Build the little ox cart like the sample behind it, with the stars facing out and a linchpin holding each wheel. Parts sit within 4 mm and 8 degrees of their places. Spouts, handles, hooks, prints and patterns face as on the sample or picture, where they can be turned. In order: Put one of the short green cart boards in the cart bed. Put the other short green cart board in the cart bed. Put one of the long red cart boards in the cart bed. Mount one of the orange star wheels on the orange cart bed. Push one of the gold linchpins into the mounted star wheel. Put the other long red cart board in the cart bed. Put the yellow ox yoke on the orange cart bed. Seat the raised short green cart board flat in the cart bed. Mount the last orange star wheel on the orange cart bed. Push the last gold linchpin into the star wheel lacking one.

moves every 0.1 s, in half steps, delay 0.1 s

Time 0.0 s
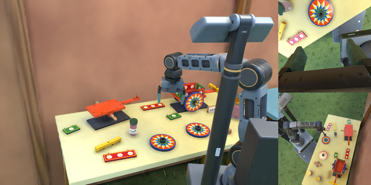C526 R541645519501600499600499495094e600583460

hold
R500496500
R500486500e500486500
R500470500e500468500
R500458500e500458500
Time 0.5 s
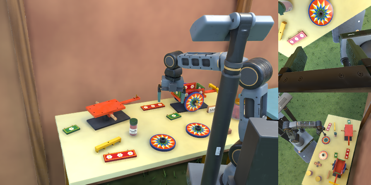C526 R541642519501600499600499495094e600582460

R500450500e500458500
R500450500e500458500
R500454500e500458500
R500458500e500458500
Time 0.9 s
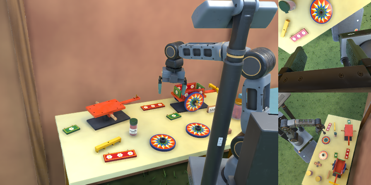C526 R541632519501600499600499495094e600573460

R500460500e500458500
R500460500e500458500
R500460500e500458500
R500458500e500458500
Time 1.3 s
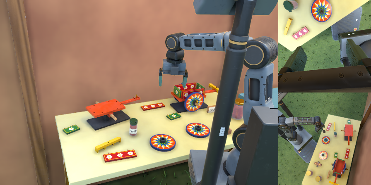C526 R541622519501600499600499495094e600564460

R500458500e500458500
R500464500e500458500
R502474501e500460500
R502488501
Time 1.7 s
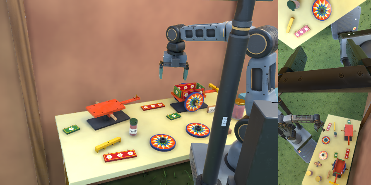C526 R541614519501600499600499495094e600554460

hold
hold
hold
hold
hold
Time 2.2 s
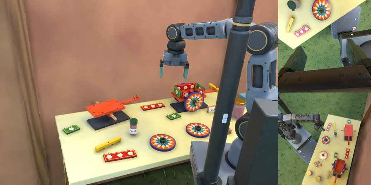C526 R541613519501600499600499495094e600552460

B500500505
B500500515
B500500528
R499498497 B500500540
B500500551
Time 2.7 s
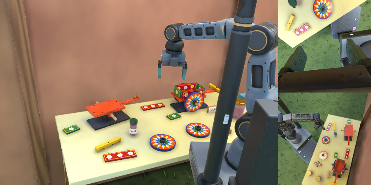C526 R538613517501600499600499499094e599552460

R498500499 B500500559
R498500499 B500500566
B500500572
B500500576
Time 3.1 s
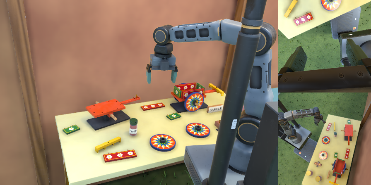C526 R525613503501600499599499516094e595552458

B500500577
B500500576
B500500574
B500500569
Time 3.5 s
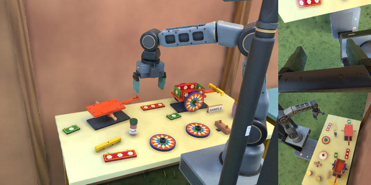C526 R511613482501600500592499538094e590552454

B500500563
B500500554
B500500544
B500500533
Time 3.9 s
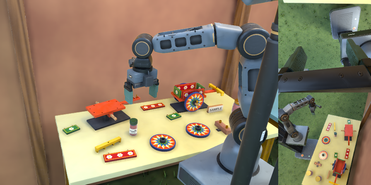C526 R504613462501600500583499555094e587552450

B500500521
R501500503 B501500509
B507500501
B519500499
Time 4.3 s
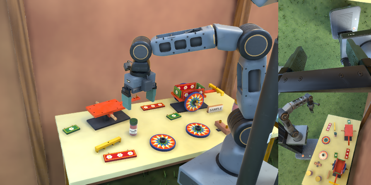C526 R503613455501600500579499561094e586552449

B534500499
B547500500
B555500500
B557500500
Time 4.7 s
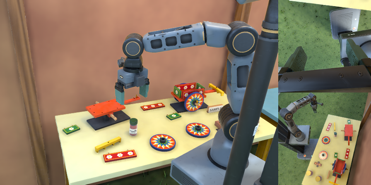C526 R495613466501600500579499561094e578552459

B556500500
B551500501
B541500501
B528500500
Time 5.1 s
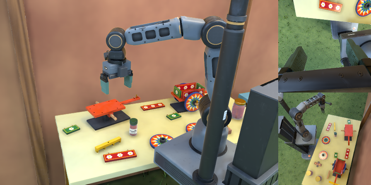C526 R480613485501600500579499561094e563552478

B513500500
hold
hold
hold
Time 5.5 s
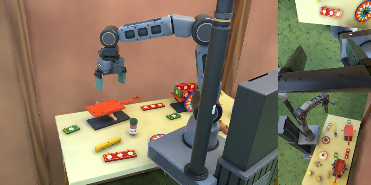C526 R475613491501600500579499561094e558552484

hold
R507504503493502497500
R514510508481504494500
R525522519468506494500
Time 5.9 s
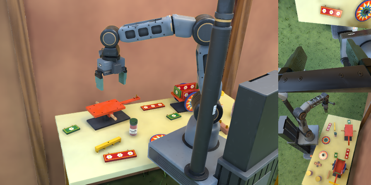C526 R476614491502600498580500561094e559552484

R533536526455508493500
R540544535449510499500
R541548544448510507500
R543550549453512516500
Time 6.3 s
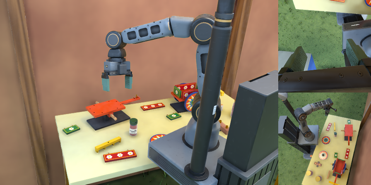C526 R483621496504594467583515553094e559552487

R542552556456514523500
R545556561464518531500
R544558567474522539500
R545560572486526542500
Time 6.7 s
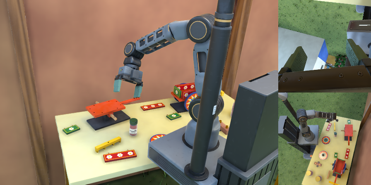C526 R492632508483577438583545534094e559552493

R545562576498530544500
R548564579509532542500
R550564580519532538500
R553564583528534533500
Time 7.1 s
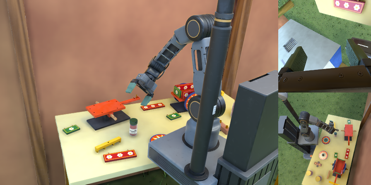C526 R502645524446562443568572514094e560554502

R554564586535534525500
R559564586543532517500
R560564586546528508500
R563564585550524498500
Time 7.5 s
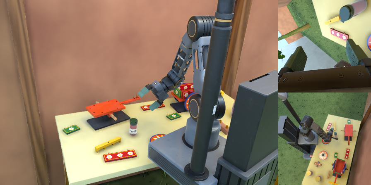C526 R514659542423559475556581518094e564557513

R565564586551522490500
R567564585548518482500
R570564584546514475500
R570564584545508468500
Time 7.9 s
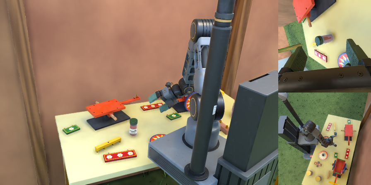C526 R529673560425565511564568535094e568562524

R571562582543506463500
R573560581538502459500
R576560580532500457500
R573558576528498457500
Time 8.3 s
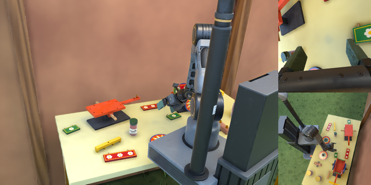C526 R545687578444575536580537548094e572569534

R565552569523496459500
R550538554515496467500
R533524537509498478500
R514510519504498489500
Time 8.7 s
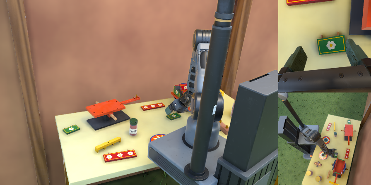C526 R560698591465581547585505553094e575577542

R502502507
R497498503501500498500
R497498501
hold
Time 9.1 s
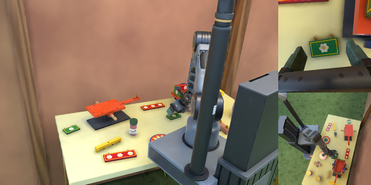C526 R562700594469582548584500554094e575578543

R500500500
R497506501
R496512500
R494520498500502500500
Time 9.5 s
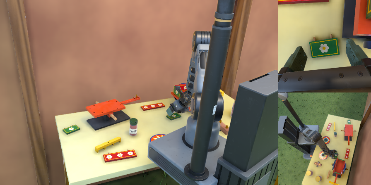C526 R561700594470582548584500554094e575579543

R494524498
R496520499
R498514499500500500460
R500510500500500500460
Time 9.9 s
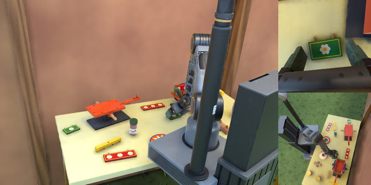C526 R560705593470582548585500553094e574582546

R500506500500500500460
R500502500
R500500500500500500460
R500500500500500500490
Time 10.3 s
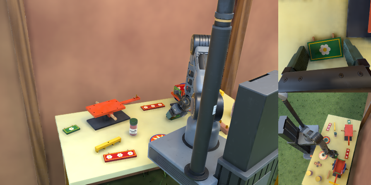C526 R560706593470582549585500553080e574583547

R500500500500500500490
R500500500500500500490
R500500500500500500490
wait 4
R498492499499498502500
R495480496499496502500
R484458491500490506500
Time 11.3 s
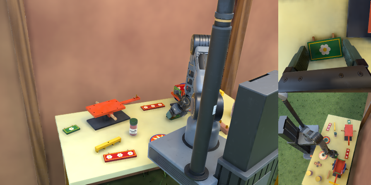C526 R560705593469582548585500553079e574583547

R467436485502482512500
R448418479502472516500
R430410476500464517500
R418412474497458518500
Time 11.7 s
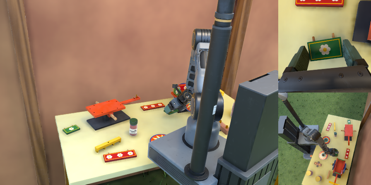C526 R553693590457579544577506564079e573574539

R410416473497454518500
R405422469493452517500
R401428463490450513500
R400434458490446509500
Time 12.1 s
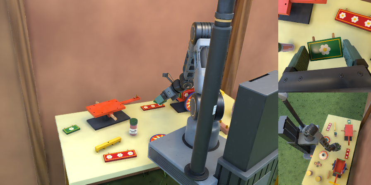C526 R534674585436573524551516585079e568565529

R403440453490444504500
R406448450487444499500
R411456447487442495500
R420464447487442489500
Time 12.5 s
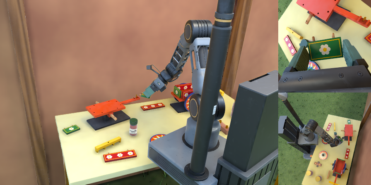C526 R514661575431572491513525596079e561563524

R429470450489444485500
R438478456491446479500
R444484463495448474500
R448490469501450470500
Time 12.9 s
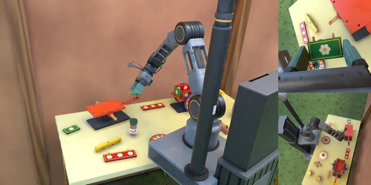C526 R498655564451577459476533591079e552565524

R451496476507452466500
R452500485512456464500
R453504494517460464500
R452510502521462463500
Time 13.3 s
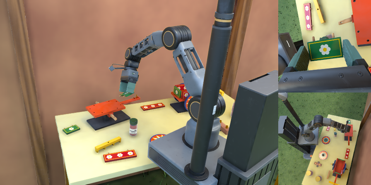C526 R487654559489586451454539580079e539571524

R451514511527464464500
R448520518534468464500
R450526523539472466500
R458532531543476468500
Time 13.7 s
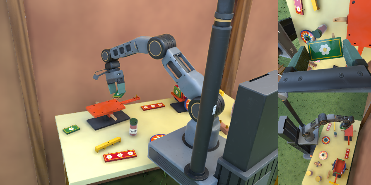C526 R476656561526592471444539573079e524582524

R470538538546480471500
R484542545550486472500
R498542553552490473500
R512538561553496474500
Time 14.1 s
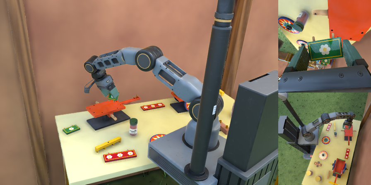C526 R470664569549587507441527576079e512594521

R522534565553498474500
R528530559547500478500
R528526550541500484500
R521518534527500491500
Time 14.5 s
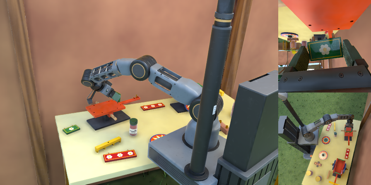C526 R473672582564567538443508582079e507605522

R510512517513500494500
R504506506
hold
hold
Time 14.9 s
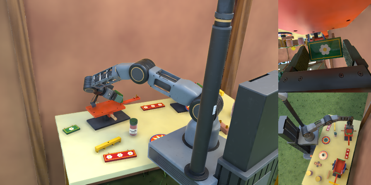C526 R476675587567558547443500582079e507609523

R502500501
R501502503
R500506506499500502500
R500508504
R499508502
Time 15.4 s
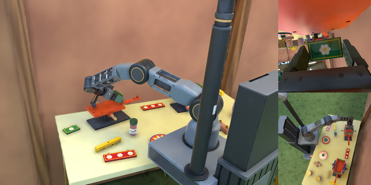C526 R476675587567558547443500582079e507609523

R500510500
R500510500
R500510500
R500510500
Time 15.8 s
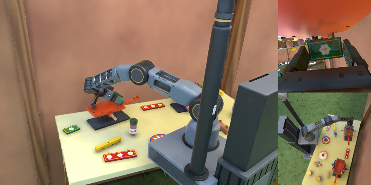C526 R476677588567558546443500582079e507610523

R500512500
R500514500
R502516501
R502518501
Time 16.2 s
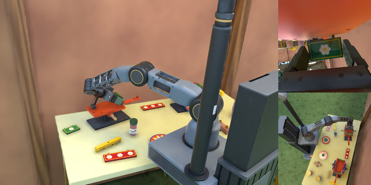C526 R476678587567558547443500582079e506612524

R499500502500500500500
R500498500499500502500
hold
hold
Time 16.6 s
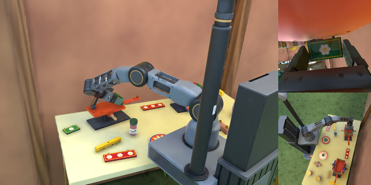C526 R476679587567558546443501582079e506612524

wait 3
R502502501
R502506501
R502510501
R501514503
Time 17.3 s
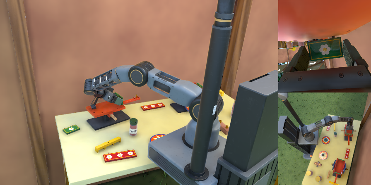C526 R476679587567558547443500582079e506612524

R503520503
R504524501
R504526501
R503528503499500504500
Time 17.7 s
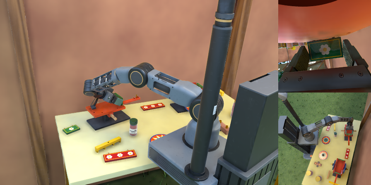C526 R476680587567557547443500582079e506613524

R505528504
R505532504
hold
R499502502500500500500
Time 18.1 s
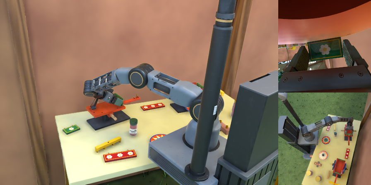C526 R476680587568557547443500582079e506614524

R501502503499500502500
hold
hold
hold
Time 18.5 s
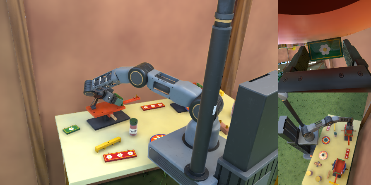C526 R476680587567557547443500582079e506613524

hold
R501504503499500502513
R502504501
R502504501499500502500
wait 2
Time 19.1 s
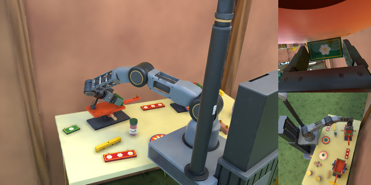C526 R476680587567558546443500582079e506613524

hold
hold
hold
R496498499
R493496495
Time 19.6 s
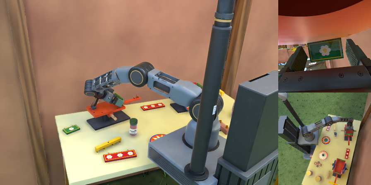C526 R476680588567559546443500582092e506613524

R485490490500496500500
R476484484502490501500
R462468472503476499500
R447456460504460500500
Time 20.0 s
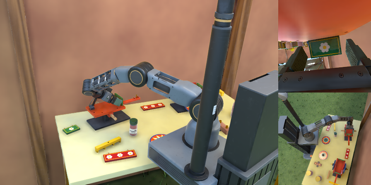C526 R473678586565558549440500580092e505611522

R435452446504448500500
R429458435504442500500
R425470429507438498500
R423484424507438498500
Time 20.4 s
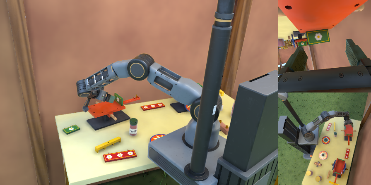C526 R459669575543556570415498553092e505598511

R423504424504440500500
R422520426504440500500
R423536435506438500500
R423552446506438500500
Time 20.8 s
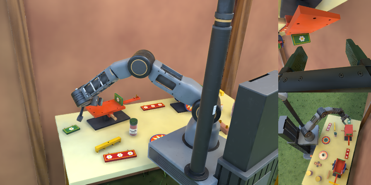C526 R442669558507553585400497510092e504592499

R424570463506438500500
R427580478506438500500
R435586496504440500500
R446584511504446500500
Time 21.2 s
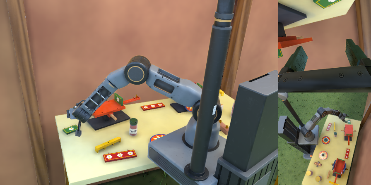C526 R426683549467548581407498463092e500598497

R464566516504458500500
R477544515502472501500
R490520509
R498506506500496500500
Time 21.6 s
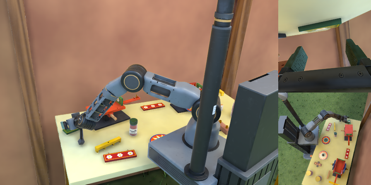C526 R417697551443547568423500436092e498609502

hold
R501500503
hold
hold
R499506502
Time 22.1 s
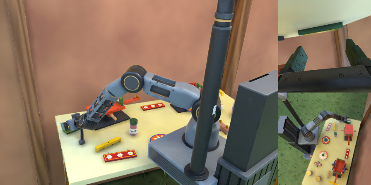C526 R416698552442547567425500434092e498610503

R499514502
R499522504
R499526504502502501500
R501522503
